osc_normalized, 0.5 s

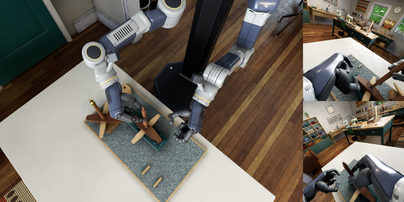R 640 102 196, -30 77 -57, 94 35 -3, 2, tips 15 34 124, 16 56 125, 6 45 63, -10 43 56, -22 42 51. L 606 193 124, 62 -53 -57, -64 -76 0, 19, tips 17 -23 106, 17 -71 108, 6 -43 74, -10 -41 66, -21 -40 60. Base. Camera 781 251 733, -34 -27 -90, -58 81 -2

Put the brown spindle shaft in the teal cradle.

[-0.001, 0.001, -0.230, -0.004, 0.004, -0.001, 1.00, 0.000, 0.000, 0.000, 0.000, 0.000, 0.000, 0.000, 0.000, 0.000, 0.000, 0.000, 0.000, 0.000, 0.000, 0.000, 0.000, 0.000, 0.000, 0.000, 0.000, 0.000, 0.60, 0.000, 0.000, 0.000, 0.000, 0.000, 0.000, 0.000, 0.000, 0.000, 0.000, 0.000, 0.000, 0.000, 0.000, 0.000, 0.000, 0.000, 0.000]
